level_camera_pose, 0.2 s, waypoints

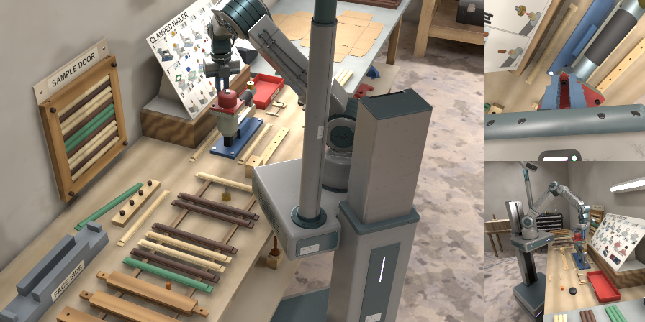R -69 989 1718, 0 100 0, 97 0 25, 12. Base. Camera 1179, 0 59 81, 100 1 0
R483747679500600500597500525012 B500500500

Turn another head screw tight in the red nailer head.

R482747679500600500572500569012
